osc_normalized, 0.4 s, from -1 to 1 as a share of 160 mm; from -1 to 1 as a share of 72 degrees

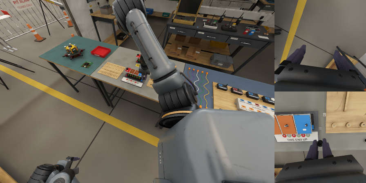R 150 -647 105, 0 0 -100, -98 18 0, 18. L 534 30 20, 0 0 -100, 0 100 0, 94. Base. Head -85 55. Camera 166 -72 715, 5 -57 -82, -100 -8 0

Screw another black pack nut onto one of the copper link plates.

[0.439, -0.373, 0.161, -0.002, -0.002, 0.220, 1.00, 0.000, 0.000, 0.000, 0.000, 0.000, 0.000, -1.00, 0.000, 0.000, 0.000, 0.000, 0.000]
